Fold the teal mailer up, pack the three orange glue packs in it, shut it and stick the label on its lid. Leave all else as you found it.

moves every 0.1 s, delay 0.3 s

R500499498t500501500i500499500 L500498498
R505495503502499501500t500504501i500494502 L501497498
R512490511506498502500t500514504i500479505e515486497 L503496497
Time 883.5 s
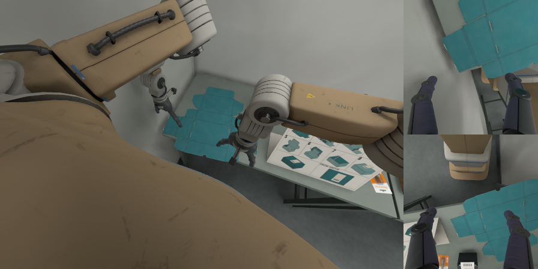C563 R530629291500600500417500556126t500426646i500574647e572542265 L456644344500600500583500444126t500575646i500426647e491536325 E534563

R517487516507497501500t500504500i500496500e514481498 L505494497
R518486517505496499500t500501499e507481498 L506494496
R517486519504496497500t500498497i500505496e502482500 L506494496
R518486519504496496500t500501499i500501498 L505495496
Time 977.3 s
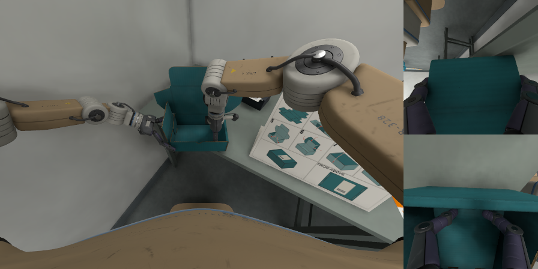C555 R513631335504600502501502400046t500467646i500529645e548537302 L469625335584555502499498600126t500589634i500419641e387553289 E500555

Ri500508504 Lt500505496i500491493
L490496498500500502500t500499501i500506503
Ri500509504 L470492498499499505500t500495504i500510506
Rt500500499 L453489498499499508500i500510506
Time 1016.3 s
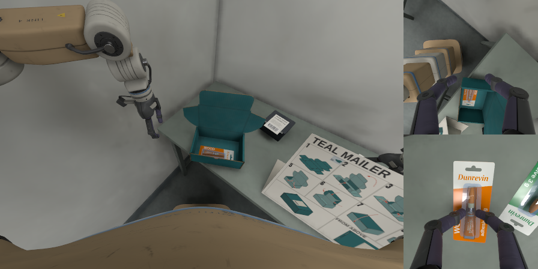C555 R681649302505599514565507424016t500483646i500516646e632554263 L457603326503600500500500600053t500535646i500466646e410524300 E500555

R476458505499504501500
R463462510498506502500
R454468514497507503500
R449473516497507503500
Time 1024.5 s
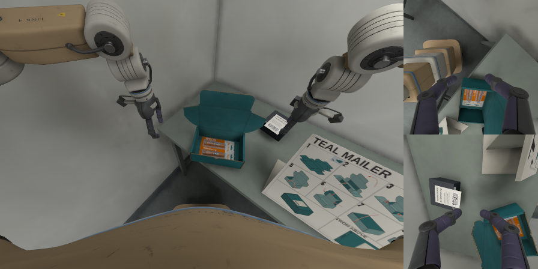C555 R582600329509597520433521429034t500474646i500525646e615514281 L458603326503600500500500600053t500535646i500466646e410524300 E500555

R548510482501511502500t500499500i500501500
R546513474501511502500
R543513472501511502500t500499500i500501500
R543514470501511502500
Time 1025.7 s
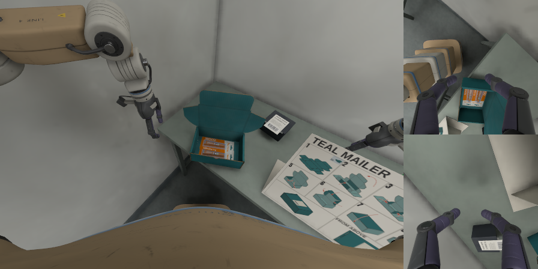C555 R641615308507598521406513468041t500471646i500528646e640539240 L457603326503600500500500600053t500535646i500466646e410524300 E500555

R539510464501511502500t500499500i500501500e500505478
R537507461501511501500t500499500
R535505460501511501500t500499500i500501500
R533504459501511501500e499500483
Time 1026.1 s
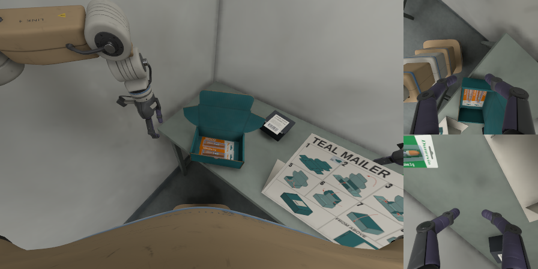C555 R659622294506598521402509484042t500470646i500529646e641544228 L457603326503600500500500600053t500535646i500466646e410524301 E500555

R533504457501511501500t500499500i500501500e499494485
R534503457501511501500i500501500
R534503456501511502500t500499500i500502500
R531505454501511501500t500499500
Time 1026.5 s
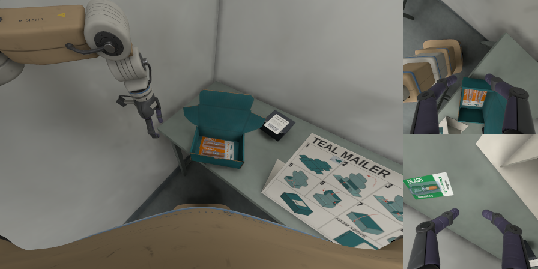C555 R674625278506597522400506499044t500469646i500530646e639545220 L457603326503600500500500600053t500535646i500466646e410524301 E500555

R527506451501511501500t500499500
R517507448501511501500t500499500
R508507446500511501500t500499500i500501500
R498509445500511501500
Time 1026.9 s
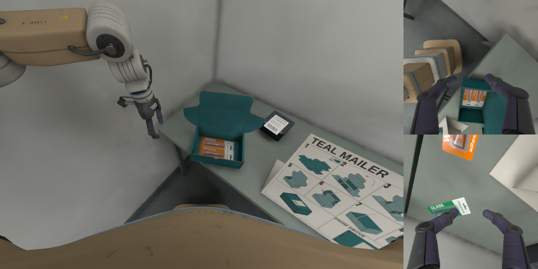C555 R688628260507597522401503515047t500468646i500531646e639544217 L457604326503600500500500600053t500535646i500466646e410525301 E500555

R492509446501511501500t500499500i500501500e487510466
R489510445501511500500t500499500
R489509449501510500500 L499499499
R492505467501507500500
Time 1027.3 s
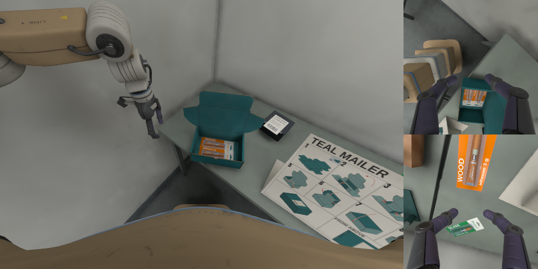C555 R691632238508597522405501530048t500467646i500532646e635546205 L457603326503600500500500600053t500535646i500466646e409525301 E500555

hold
R499499499
hold
R499501500
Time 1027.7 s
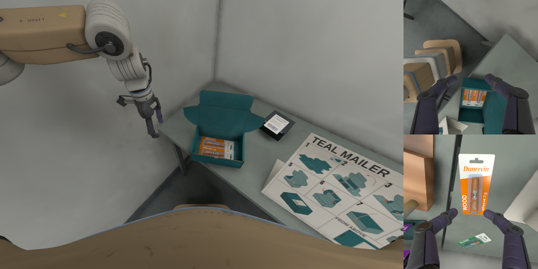C555 R688634222511597522409500542049t500467646i500532646e631548196 L457603326503600500500500600053t500535646i500466646e410524301 E500555

R496516502500499500500t500504499i500495499
R494533504500498500500t500505500i500496500
R495535503500498500500i500496500
R498527501500498500500t500500501i500500501
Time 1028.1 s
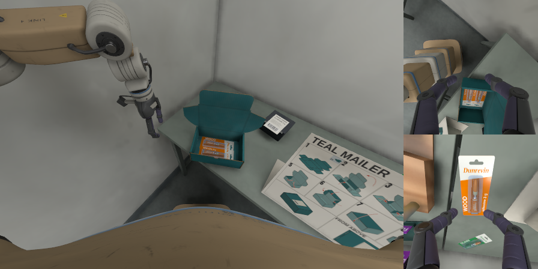C555 R688636222511597522409500541049t500467646i500532646e631549196 L457603326503600500500500600053t500535646i500466646e410524301 E500555

R499514499t500503499i500494499
R499503499t500502500i500498500
Rt500504499i500496499
Rt500503501i500497501
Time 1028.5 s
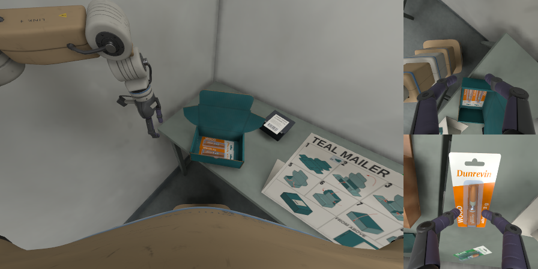C555 R687649223509597522408500539042t500471646i500529646e632556201 L457603326503600500500500600053t500535646i500466646e410524301 E500555

Rt500504501
Rt500504501i500497501
Rt500505500i500495500
Rt500506500i500495500
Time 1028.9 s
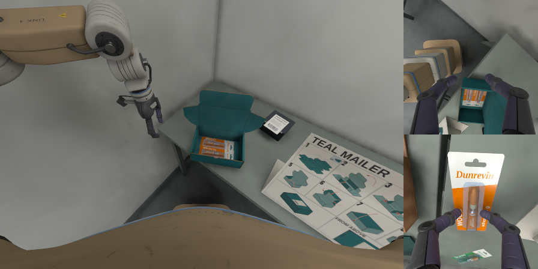C555 R687649223509597522408500539033t500475646i500525646e632556201 L457603326503600500500500600053t500535646i500466646e410524301 E500555

Rt500506500i500495500
Rt500506500i500495500
Rt500506500i500495500
Rt500502499i500496499
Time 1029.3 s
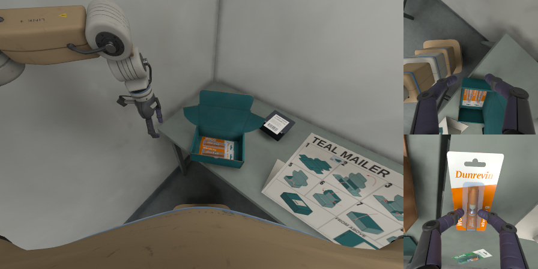C555 R687649223509597522408500539022t500481646i500520647e632556201 L457603326503600500500500600053t500535646i500466646e410524301 E500555

Rt500505497i500491496
Rt500508496i500486494
Rt500509496
hold
Rt500509497
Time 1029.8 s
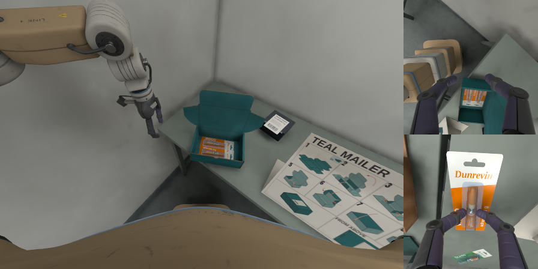C555 R687649223509597522408500539017t500484646i500517647e632556201 L457603326503600500500500600053t500535646i500466646e410524301 E500555

hold
hold
hold
hold
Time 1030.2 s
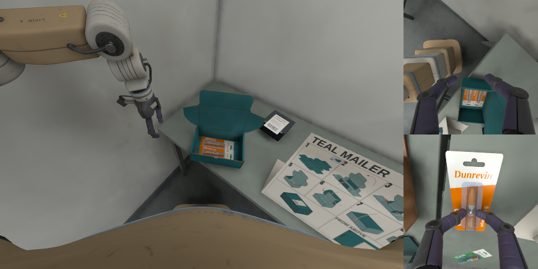C555 R687649223509597522408500539016t500484646i500517646e632556201 L457603326503600500500500600053t500535646i500466646e410524301 E500555

R497498499
hold
R497498499
hold
hold
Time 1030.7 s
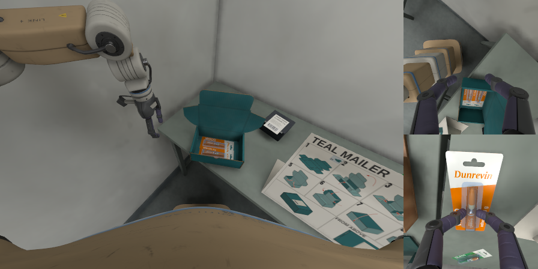C555 R686649223509597522408500539016t500484646i500517646e631556200 L457603326503600500500500600053t500535646i500466646e410524301 E500555

R499486500
R499473502500499500500
R500463511500497500500
R502461523500495500500
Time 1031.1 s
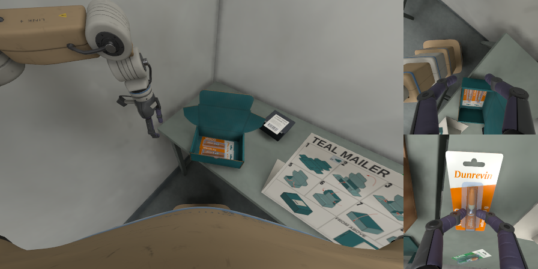C555 R686649223509597522408500539016t500484646i500517646e631555199 L457603326503600500500500600053t500535646i500466646e410524301 E500555

R505470538500493500500
R507480550499490500500
R507488554499489501500e517496546
R506490553500489500500e516497547
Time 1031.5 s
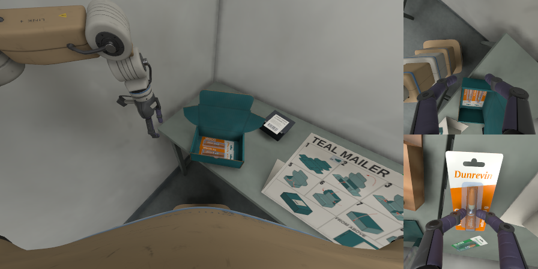C555 R687635230509597522406501534016t500484646i500517646e633547201 L457603326503600500500500600053t500535646i500466646e410524301 E500555

R500489552500490500500e511496543
R493486551500490500500
R481485548499489500500
R473482546500489500500
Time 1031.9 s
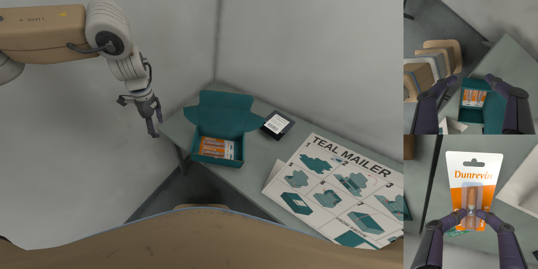C555 R690631252505597522402500519016t500484646i500517646e639545218 L457603326503600500500500600053t500535646i500466646e409524301 E500555

R467481543500489500500
R467482539500489500500
R466482540500489500500
R466482540500490501500
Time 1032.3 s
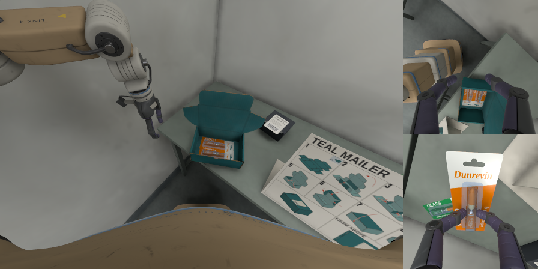C555 R682625272501598522400500504016t500484646i500517646e640543225 L457603326503600500500500600053t500535646i500466646e410524301 E500555

R465482539500490501500
R465481539500489501500
R465481540500489500500
R464481540500489500500
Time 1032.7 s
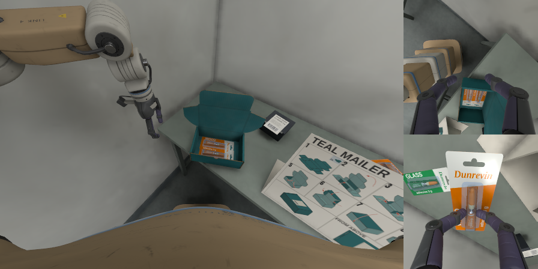C555 R668618289498598521401500489016t500484646i500517646e641541232 L457603326503600500500500600053t500535646i500466646e410524301 E500555

R462479537500489501500
R461477532500489501500
R459474525500489501500
R456471517500490500500
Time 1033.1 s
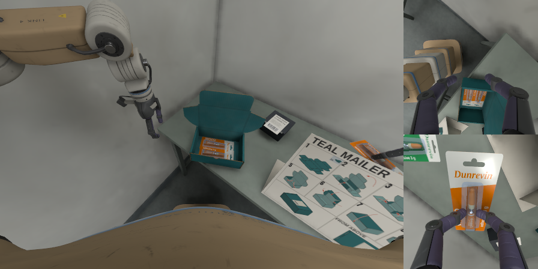C555 R654611306495598520403500474016t500484646i500517646e640538244 L457603326503600500500500600053t500535646i500466646e410524301 E500555

R454466512500490500500
R453465508500489501500
R454466507500489501500
R455468507500490501500
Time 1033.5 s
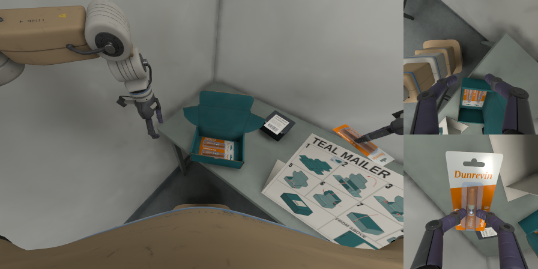C555 R637600315492598519409500460016t500484646i500517646e638530250 L457603326503600500500500600053t500535646i500466646e410524300 E500555

R454467507500489501500
R454468507500489501500e483468517
R453468507500489501500e480464516
R453469505500490501500e479467515
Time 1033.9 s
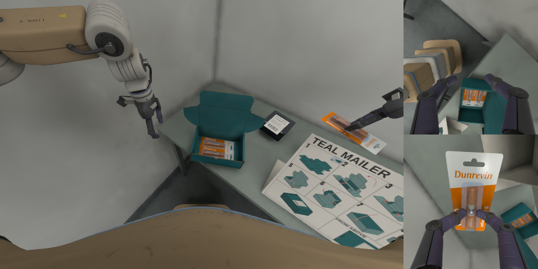C555 R619587319489598518415500447016t500484646i500517646e634519255 L457603326503600500500500600053t500535646i500466646e410524300 E500555

R449474501500489501500
R446481496500489501500
R444490490500489501500
R446498485500490501500
